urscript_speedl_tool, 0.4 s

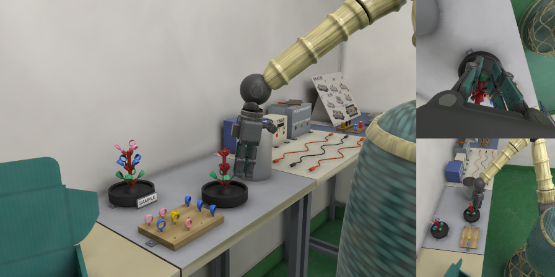R 95 346 959, -14 99 -2, 5 -1 -100, 22. Camera 1261, -1 26 97, 100 2 0

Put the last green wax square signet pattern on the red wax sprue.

speedl(in_tool([-0.017, -0.002, 0.024, 0.00, 0.00, 0.00]), a=5)
rq_move(211)
